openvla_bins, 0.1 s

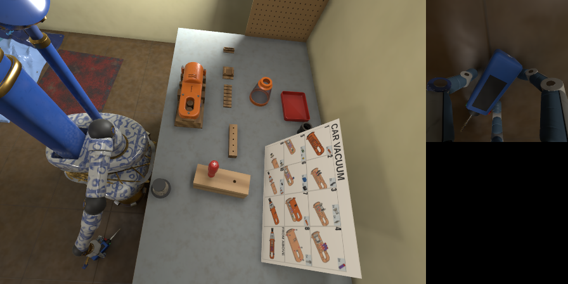R -703 659 1356, -8 44 89, -78 -58 22, 78, tips 0 -47 147, 40 24 147, -40 23 146. Base. Camera 1582, 8 -44 -90

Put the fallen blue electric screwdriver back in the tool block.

128 128 128 128 128 128 110 128 132 128 125 126 128 131 126 128 128 128 128
